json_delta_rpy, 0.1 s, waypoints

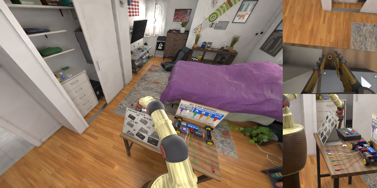R 779 279 51, 8 33 -94, 97 -25 0, 31. Base. Camera 67 195 1021, 75 0 -66, 0 -100 0

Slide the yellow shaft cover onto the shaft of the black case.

{"arm": {"position": {"x": -0.3, "y": 0.5, "z": -12.3}, "rotation": {"roll": 0.1, "pitch": -0.6, "yaw": -0.3}, "grip": 0.07}, "base": {"forward": 0.1, "left": 0.2, "turn_left": 0.0}}
